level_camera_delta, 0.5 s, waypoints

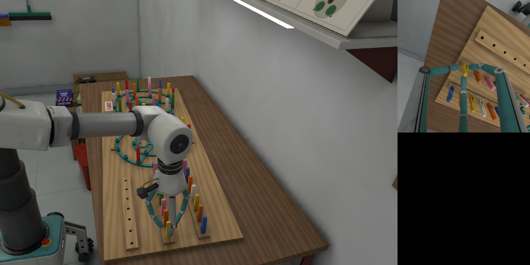R -33 693 603, 0 100 0, -24 0 97, 28, tips 0 -20 200, 18 10 200, -17 10 199. Base. Camera 769, 4 54 84, 100 -7 0

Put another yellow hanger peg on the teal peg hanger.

R500500500500500500474i488493497m511494498 B500500500
